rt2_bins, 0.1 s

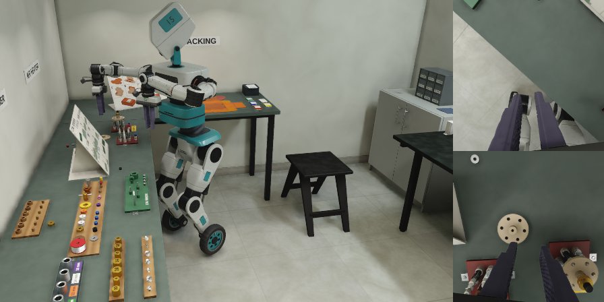R 371 -349 155, -1 1 -100, -71 -70 0, 35. L 361 125 182, 0 0 -100, 29 -96 0, 20. Base. Camera 1531 1794 899, -67 -63 -39, -69 72 1

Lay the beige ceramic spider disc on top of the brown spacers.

0 133 134 117 126 128 128 185 128 128 128 128 128 128 215 128 128 128
